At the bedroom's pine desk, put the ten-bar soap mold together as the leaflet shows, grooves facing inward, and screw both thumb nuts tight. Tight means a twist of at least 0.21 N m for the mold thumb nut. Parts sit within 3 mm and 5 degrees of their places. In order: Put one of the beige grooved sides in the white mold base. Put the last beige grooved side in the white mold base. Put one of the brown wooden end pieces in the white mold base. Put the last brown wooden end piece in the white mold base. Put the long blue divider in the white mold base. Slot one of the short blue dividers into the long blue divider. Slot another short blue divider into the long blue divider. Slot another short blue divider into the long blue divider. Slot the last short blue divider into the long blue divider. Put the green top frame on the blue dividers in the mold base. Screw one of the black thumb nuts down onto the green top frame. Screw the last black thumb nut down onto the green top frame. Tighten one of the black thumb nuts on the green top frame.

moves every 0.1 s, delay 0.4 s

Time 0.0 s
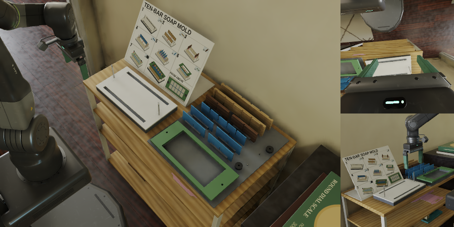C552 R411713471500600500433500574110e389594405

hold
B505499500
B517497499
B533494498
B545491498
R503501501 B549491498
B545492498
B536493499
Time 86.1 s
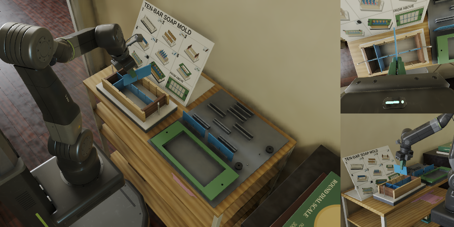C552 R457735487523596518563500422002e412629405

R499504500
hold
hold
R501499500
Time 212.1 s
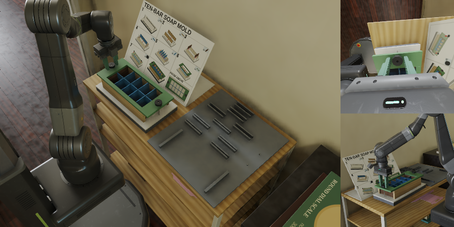C552 R433750515500600500559500581037e414635444

R501499500500450500500
R501500499500449500500
R500500499500449500500
R500499499500450500500
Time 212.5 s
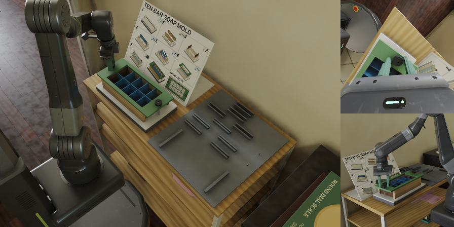C552 R433750515500600500485500599037e414635444

R500499499500450500500
R500499499500449500500
R500500499500449500500
R500500499500450500500
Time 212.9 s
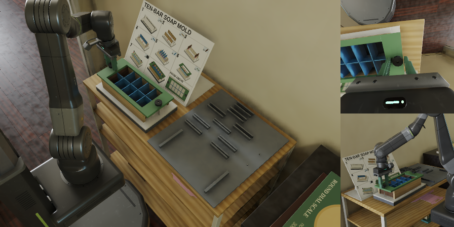C552 R433750515500600500420500561037e414635444

R501499499500450500500
R501499499500449500500
R500499499500449500500
R500500500500450500500
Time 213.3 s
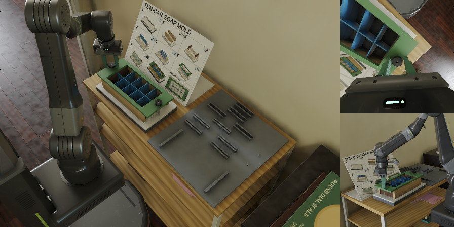C552 R433750515500600500401500488037e414635444

R500500500500450500500
R500500499500449500500
R500499499500449500500
R500499499500450500500
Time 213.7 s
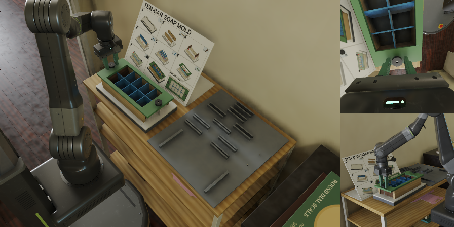C552 R433750515500600500437500422037e414635444

R500499499501450500500
R500499499501461500500
R500500499500481500500
R500500499
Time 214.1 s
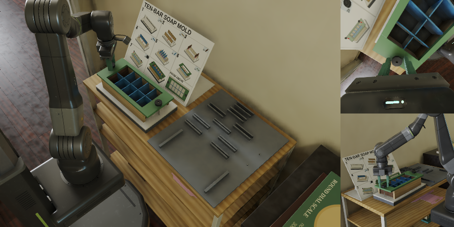C552 R433750515500600500510500400037e414635444

hold
R501499499500500500463
hold
hold
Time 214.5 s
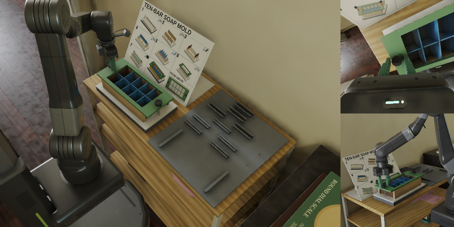C552 R433750515500600500544500410037e414635444

hold
hold
hold
R500499498500513500500
R500500498500534500500
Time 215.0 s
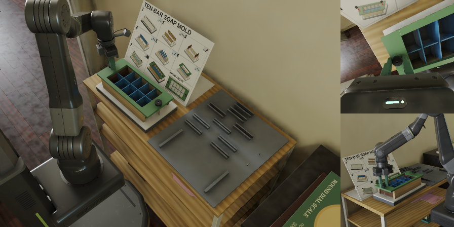C552 R433750516500600500545500410028e414635444

R500500498500549500500
R500500498500553500500
R501500498500554500500
R501500498500554500500
R501500498500554500500
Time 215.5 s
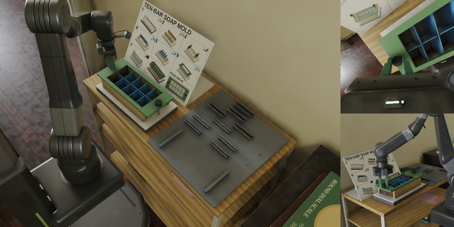C552 R433750516500600500513500401028e414635444

R500500498500554500500
R500500498500554500500
R501500498500554500500
R501500498500554500500
